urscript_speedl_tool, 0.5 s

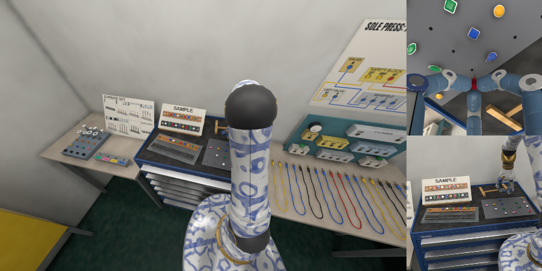R 172 574 486, 0 100 1, -9 -1 100, 8, tips 0 -12 133, 10 6 133, -10 6 133. Base. Camera 1605, 0 74 67, 100 0 0

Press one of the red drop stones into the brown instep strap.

speedl(in_tool([0.244, 0.058, -0.002, 0.00, 0.01, -0.39]), a=5)
rq_move(255)
set_thumb([0.000, 0.000, 0.000])
set_index([0.000, 0.000, 0.000])
set_middle([0.000, 0.000, 0.000])
set_base([0.000, 0.000, 0.000])
